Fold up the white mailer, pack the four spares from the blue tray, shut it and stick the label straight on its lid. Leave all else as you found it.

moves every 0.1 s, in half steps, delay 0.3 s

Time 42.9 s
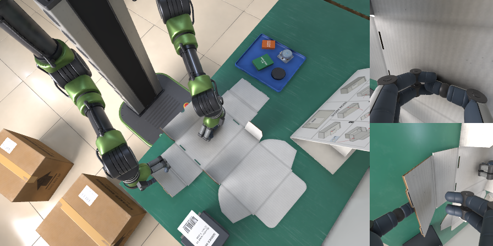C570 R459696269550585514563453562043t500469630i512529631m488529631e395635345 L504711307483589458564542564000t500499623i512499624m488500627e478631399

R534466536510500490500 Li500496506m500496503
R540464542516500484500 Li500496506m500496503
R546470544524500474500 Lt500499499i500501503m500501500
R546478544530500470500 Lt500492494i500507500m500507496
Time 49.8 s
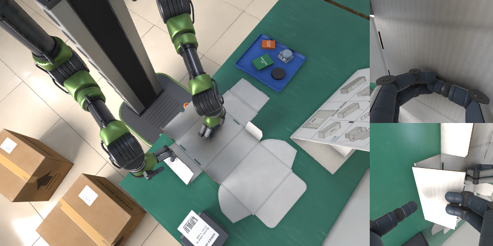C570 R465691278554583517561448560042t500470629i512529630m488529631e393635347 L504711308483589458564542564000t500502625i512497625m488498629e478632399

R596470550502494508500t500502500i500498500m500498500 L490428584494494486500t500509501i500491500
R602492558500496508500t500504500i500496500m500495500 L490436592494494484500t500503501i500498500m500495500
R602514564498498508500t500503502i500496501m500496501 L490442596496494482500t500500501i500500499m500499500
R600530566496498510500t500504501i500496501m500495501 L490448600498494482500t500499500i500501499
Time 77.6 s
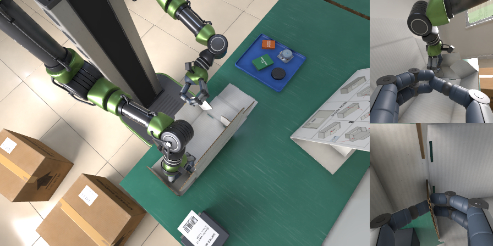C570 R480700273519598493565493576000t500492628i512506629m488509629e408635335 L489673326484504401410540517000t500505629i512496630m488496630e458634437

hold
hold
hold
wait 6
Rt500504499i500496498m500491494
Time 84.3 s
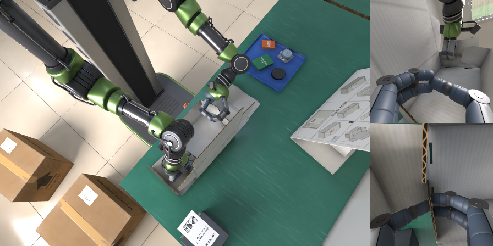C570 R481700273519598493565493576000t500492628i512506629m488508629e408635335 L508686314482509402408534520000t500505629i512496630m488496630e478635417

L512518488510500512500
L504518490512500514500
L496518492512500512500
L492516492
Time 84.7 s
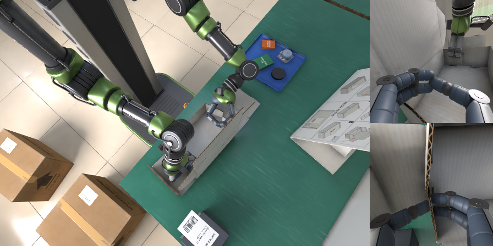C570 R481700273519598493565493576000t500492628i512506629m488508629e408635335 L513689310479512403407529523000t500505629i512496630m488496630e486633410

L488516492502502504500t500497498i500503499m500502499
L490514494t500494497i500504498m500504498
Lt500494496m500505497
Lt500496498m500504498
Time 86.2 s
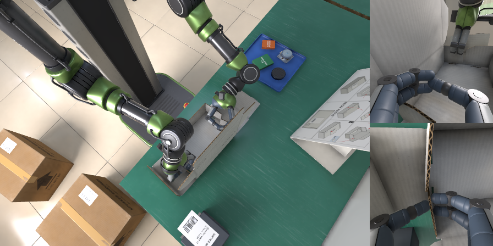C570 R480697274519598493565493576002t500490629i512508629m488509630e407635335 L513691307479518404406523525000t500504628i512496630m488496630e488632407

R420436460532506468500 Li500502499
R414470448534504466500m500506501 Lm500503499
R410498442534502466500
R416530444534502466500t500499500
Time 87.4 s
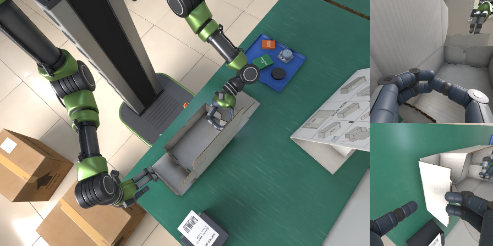C570 R452692262559574533551435556042t500470629i512529630m488530631e401635335 L513691307479518404406523525000t500504629i512496630m488496631e488632407

hold
hold
hold
hold
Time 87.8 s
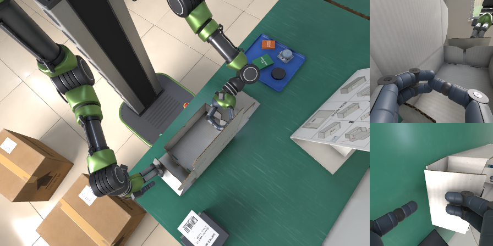C570 R455700266559576528553438557042t500470629i512529631m488530631e399635339 L513691307479517404406523525000t500504629i512496630m488496631e488632407

hold
hold
R504502500
hold
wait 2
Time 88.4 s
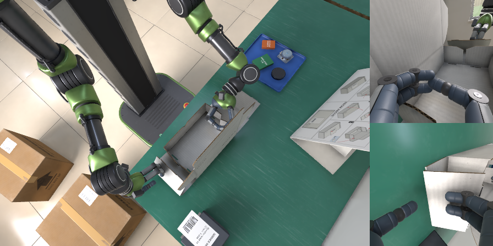C570 R456701267558576528553438558043t500470629i512529631m488530631e399635340 L513691307479517404406523525000t500504629i512496630m488496631e488632407

hold
R516518514502498502500
R530532526504496504500
R536534530i500501500
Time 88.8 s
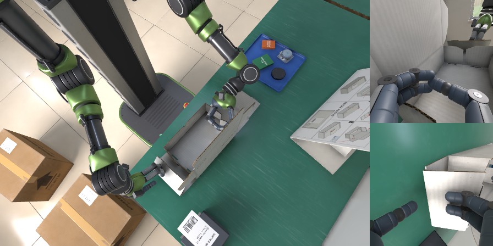C570 R456701267558576528553438558043t500470629i512529631m488530631e399635340 L513691307479517404406523525000t500504629i512496630m488496631e488632407

R530520526504498500500
R520494518508498494500
R512474512514500488500
R508458508518500482500
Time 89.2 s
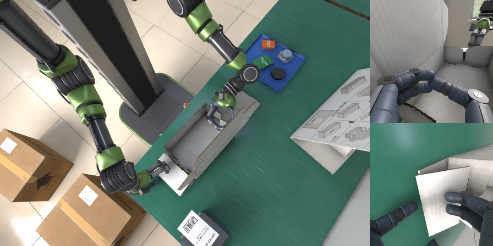C570 R460705270557577530553438557042t500470629i512529630m488530631e399635339 L513691307479518404406523525000t500504629i512496630m488496631e488632407

R506454508520500480500i500501501
R510450512520500480500
R516448518520500480500
R524452524516500484500
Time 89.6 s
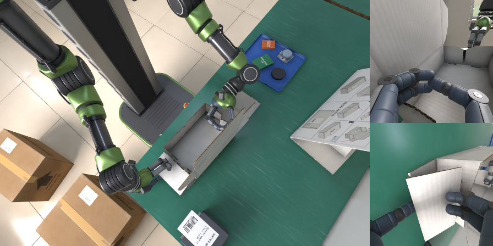C570 R462701272562570536549430552043t500469629i512530630m488530631e400635338 L513691307479517404406523525000t500504629i512496630m488496631e488632407

R530460532i500499500
R534470536504500498500
R538480540496500504500
R538490540488500512500
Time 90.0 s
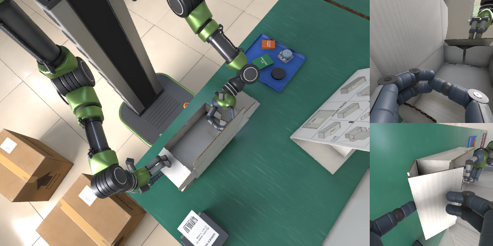C570 R465693276569559542541420544044t500469630i512531631m488530631e400635338 L513691307479518404406523525000t500504629i512496630m488496631e488632407

R538500540480498518500
R532506534474500526500
R526510528470500530500
R520512520466500532500
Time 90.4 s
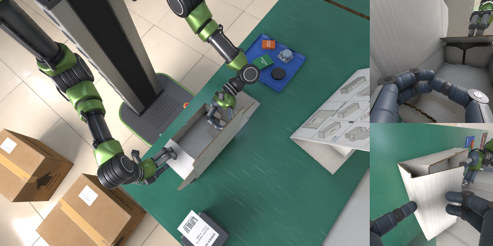C570 R471689282567563541544423547043t500469629i512530631m488530631e398635341 L513691307479518404406523525000t500504629i512496630m488496631e488632407

R514516514466500532500
R510520510466500532500t500501501
R506528506470500528500
R504534504478500522500
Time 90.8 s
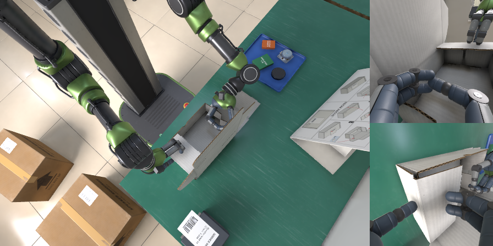C570 R474691286554579528555441559043t500469629i512530631m488530631e396635343 L513691307479518404406523525000t500504629i512496630m488496631e488632407

R504542502486500514500i500499499
R502542502492500510500
R500540500494498508500
R496534496502496506500
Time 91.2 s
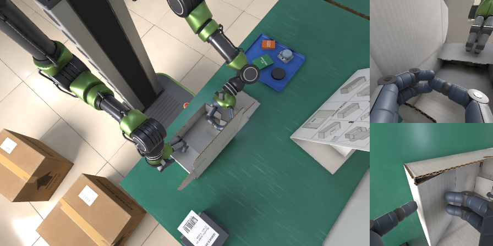C570 R475696286541590515563460567043t500470630i512530631m488530631e395635343 L513691307479518404406523525000t500504629i512496630m488496631e488632407

R494530490508496502500m500497500
R490526488512498498500t500506498i500496500m500496499
R490520488514500492500t500512494i500492498m500492497
R490516488514500490500t500518490i500487496m500487495
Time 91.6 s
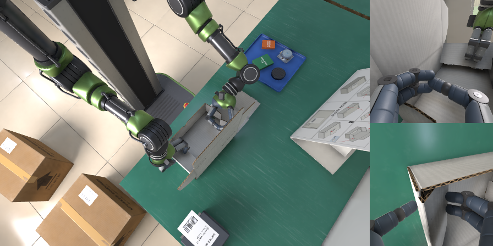C570 R474702286537592513563464569043t500470630i512530630m488530631e396635342 L513691307479518404406523525000t500504629i512496630m488496631e488632407

R490514490514500488500t500516490i500487494m500487494
R490512490512500488500t500510495i500488495m500488495 Lt500498499m500502499
R490508490512500488500i500489495m500488495
R492504492512500488500t500509498i500485495m500483494
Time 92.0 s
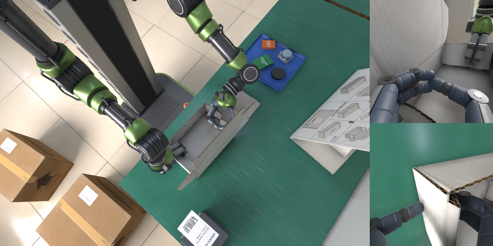C570 R473706285541589521561457566024t500483624i512524629m488524629e398635341 L513691307479517404406523525000t500504629i512496630m488496631e488632407

R492502492510500490500t500508499i500485494m500483493
Rt500507500i500486495
R494500494504500496500t500505501m500486494
Rt500501503i500492497m500490496
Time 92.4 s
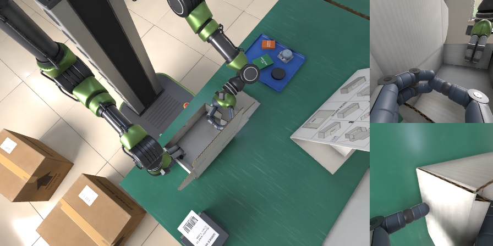C570 R473707284546585527558449563013t500489621i512519628m488520629e398635341 L513691307479517404406523525000t500504629i512496630m488496631e488632407

Rt500498504i500494497m500492496
Rt500495505i500496498m500494497
Rt500493505i500497498m500495497
Ri500498499m500496498
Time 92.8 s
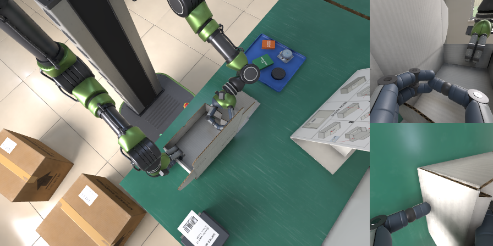C570 R472707284547584528557447562011t500490623i512518630m488519631e398635341 L513691307479517404406523525000t500504629i512496630m488496631e488632407

Rt500497501i500499500m500498499
R496504494t500497502i500499501m500498500
R496506494
R496510494t500498501i500497500m500496499
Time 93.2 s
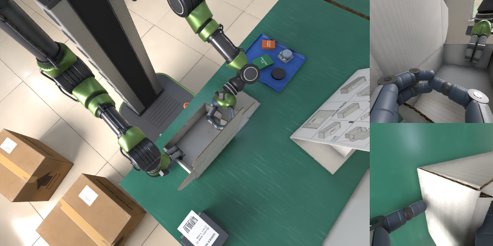C570 R472707284547583528557446562019t500484628i512519630m488520631e398635341 L513691307479517404406523525000t500504629i512496630m488496631e488632407

R496514494m500495498
R494516494i500495499m500494498
R494520494m500493498
R494522494i500494499
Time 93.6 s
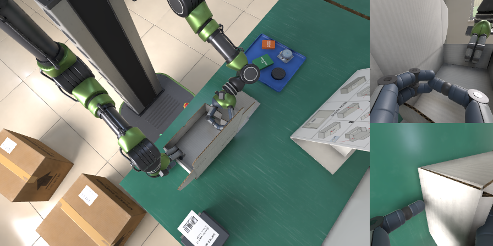C570 R472707283548583528557446562023t500481630i512521631m488522632e398635340 L513691307479517404406523525000t500504629i512496630m488496631e488632407

R494526496i500493498m500492498
R494528496504500498500i500492498m500492497
R496530498m500491497
R496530498i500491498
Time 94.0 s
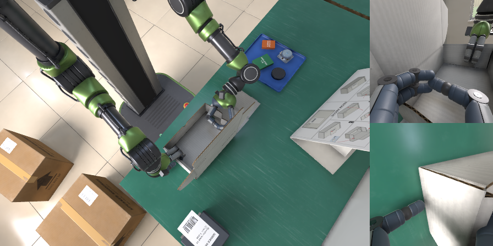C570 R472707283547584527558447562023t500481629i512522631m488521632e399635340 L513691308479517404406523525000t500504629i512496630m488496631e489632407

R498530500
R498530500i500490498
R498530502
R500530504
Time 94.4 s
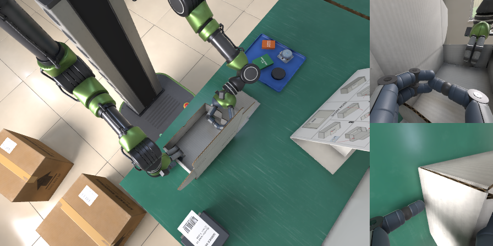C570 R472708283547584527558448562021t500481629i512521631m488517630e399635340 L513691308478517404406523525000t500504629i512496630m488496631e489632406

Ri500491499m500496499
R500528506m500497500
R500526504m500498500
R500522504m500499500
R500516504
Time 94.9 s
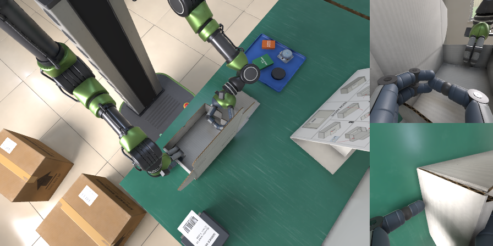C570 R473708283547584527558447562018t500481629i512518630m488515630e399635340 L513691308478517404406523525000t500504629i512496630m488496631e489632406

R498510504t500497500i500497499m500504500
R498504504i500499499m500505500
R498496502498500500500t500494500i500504499m500509500
R500488502490500508500t500496500i500505500m500508501
R500480502482500516500t500495500i500507500m500507501
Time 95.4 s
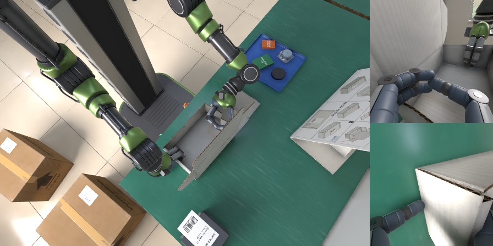C570 R473708284547584528558447562018t500481630i512515630m488515630e399635340 L513691307478517404406523525000t500504629i512496630m488496631e489632407

R498476498474500522500i500507500
R498480496476500520500i500506500m500502500
R498488496484500514500
Ri500502499
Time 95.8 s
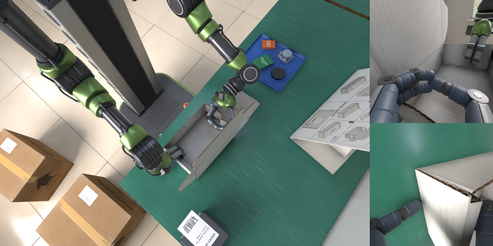C570 R473706284544586525560451564031t500475630i512521630m488524630e398635341 L513691307479518404406523525000t500504629i512496630m488496631e488632407

Rm500499500
Ri500499500
hold
R500502500502500498500t500502500i500496501
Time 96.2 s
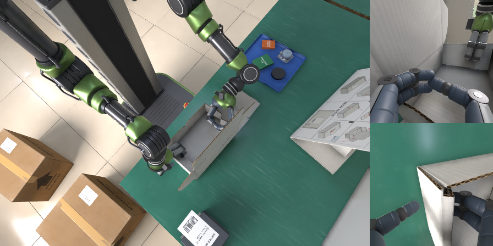C570 R472704283536592515564464568037t500473630i512527631m488527631e398635341 L513691307479517404406523525000t500504629i512496630m488496631e488632407

R504508502508498492500t500503499i500499500m500498499
R504516502514498486500t500507497i500496498m500494498
R502518498518498484500t500513493i500492496m500490496
R498516494518500484500t500513493i500490496m500489496
R496514492516500484500t500513492i500489496m500488495
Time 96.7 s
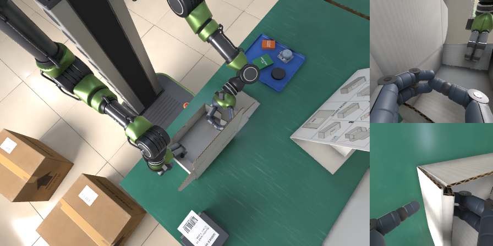C570 R472704283537592516563463568035t500474629i512526631m488527631e398635341 L513691307479517404406523525000t500504629i512496630m488496631e488632407

R494510494514500486500t500508495
R494510494t500508498i500491498m500489497
R494508494506500496500t500503502i500494500m500492499
R494512494t500499504i500497501m500494500
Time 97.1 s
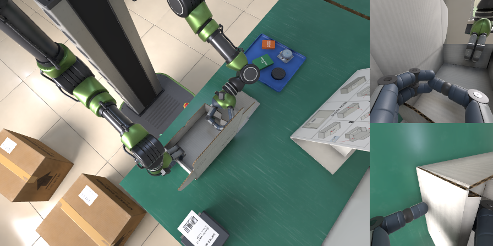C570 R473706283544586525559451564012t500488622i512517627m488517627e398635340 L513691307479518404406523525000t500504629i512496630m488496631e488632407

R494516494t500495505i500500501m500497500
R494520494t500492506i500501501m500498500
R494522496i500501502m500500501
R494524496t500493504i500500502m500501502
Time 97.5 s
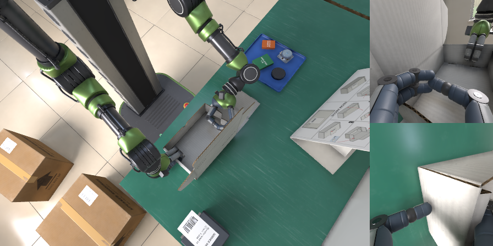C570 R472707283548583528557446562007t500492622i512516628m488517629e399635340 L513691307479517404406523525000t500504629i512496630m488496631e488632407

R494526498
R494528498i500495501
Ri500493500m500497499
R494528498i500491499m500496499
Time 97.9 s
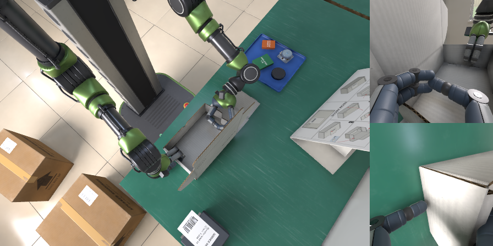C570 R472707282547584528557447562020t500484628i512522631m488520631e399635340 L513691308479517404406523525000t500504629i512496630m488496631e489632407

Ri500489499m500495499
Ri500488498
Ri500487498m500494499
R494528500i500487497m500494498
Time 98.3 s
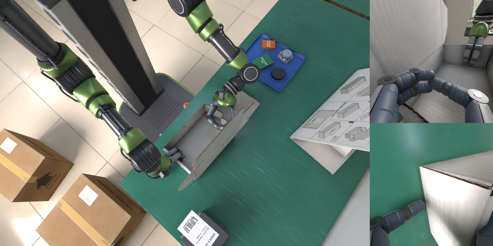C570 R472708282547584527558447562024t500481630i512524632m488521631e399635339 L513691308478517404406523525000t500504629i512496630m488496631e489632406

Ri500487497m500494498
R494528500502498498500i500487497m500494498
R494528498500498500500i500487497
R492528498496498504500m500494498
R492528498494498504500
R492530498494500506500
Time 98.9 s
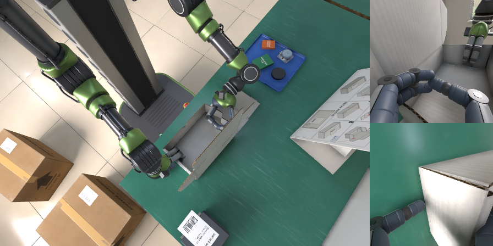C570 R472708282547584527558448562021t500481630i512519631m488519631e400635339 L513691308478517404406523525000t500504629i512496630m488496631e489632406

R492530500494500506500m500494497
R494530500494500504500
Rm500493497
hold
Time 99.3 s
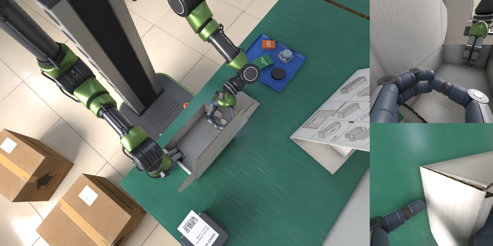C570 R472708282544587524559452564020t500481630i512518631m488519631e399635339 L513691308478517404406523525000t500504629i512496630m488496631e489632407

hold
R492522498502498500500
R492516498i500492497
R494508498500498500500
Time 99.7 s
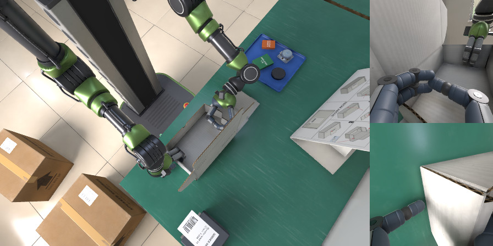C570 R472708282542588521561455566019t500481630i512517631m488518630e399635339 L513691308479517404406523525000t500504629i512496630m488496631e489632407

R496504500498498500500i500494498m500497499
R498500502498500502500t500503499i500496499
R500500504498500502500t500506497i500496498m500496499
R502498506t500512493i500492496m500492496
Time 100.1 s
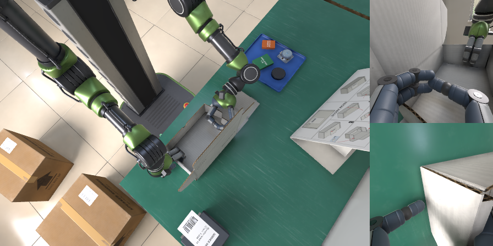C570 R472708282541589522561456566019t500481630i512516631m488518630e399635339 L513691307479517404406523525000t500504629i512496630m488496631e489632407

R502498506t500516488i500487492m500487493
R502498506t500514489i500487492m500487492
Rt500513492i500486492m500486493
hold
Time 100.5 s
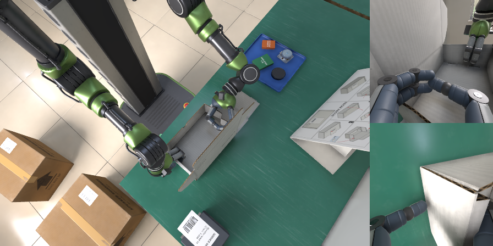C570 R472707282540589521561457566010t500487627i512513630m488515630e399635340 L513691307479518404406523525000t500504629i512496630m488496631e488632407

hold
hold
R500504502t500514491
R500508502
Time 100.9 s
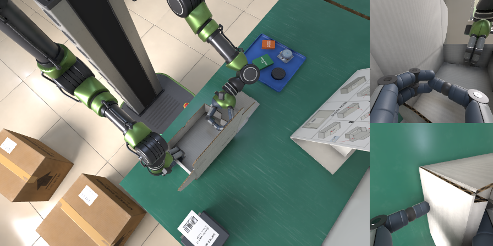C570 R472707283539590520561458567005t500489625i512510629m488512629e399635340 L513691307479518404406523525000t500504629i512496630m488496631e488632407

R500512502
R500514502
R500516504
R500518504
R500520504
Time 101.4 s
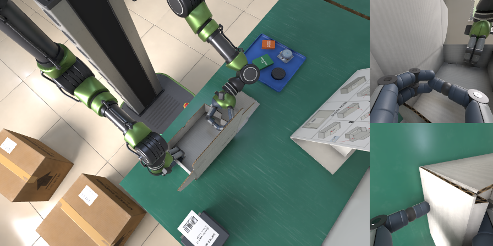C570 R472708283539590520561458567004t500490624i512511629m488512629e399635340 L513691307479517404406523525000t500504629i512496630m488496631e488632407

R500522504t500513493
hold
hold
hold
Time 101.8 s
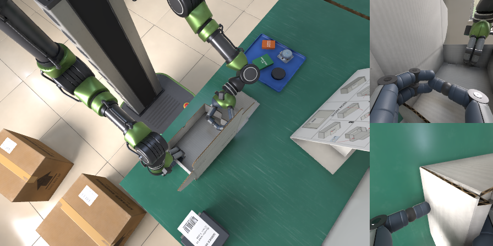C570 R472708282539590520561458567004t500490623i512511629m488512629e399635340 L513691307479517404406523525000t500504629i512496630m488496631e489632407

R500522504
R500524504504500496500t500510495i500489495m500490495
R498526502506500494500t500503499i500496499m500496499
R496526500508500494500t500499500i500500501m500500501
R494526498t500498501i500501500m500501500
R492526496506500496500
Ri500498499
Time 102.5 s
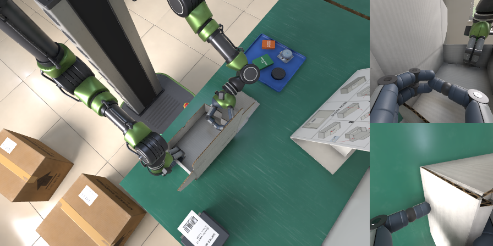C570 R472708282540590520561458567004t500491623i512512629m488513629e399635340 L513691307479517404406523525000t500504629i512496630m488496631e489632407

Rm500499499
Ri500495499m500498499
hold
Ri500494498m500497499
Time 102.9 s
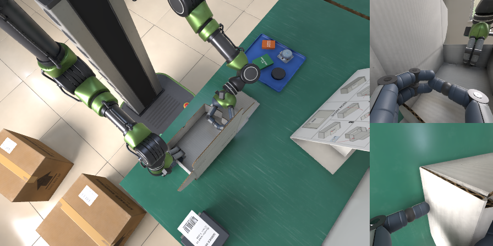C570 R472709282541589521561457566009t500489624i512516630m488515630e399635340 L513691308479517404406523525000t500504629i512496630m488496631e489632407

Ri500494498
Ri500493498
Rm500497499
Ri500493499m500496499
hold
R490524496t500498500i500496499m500499499
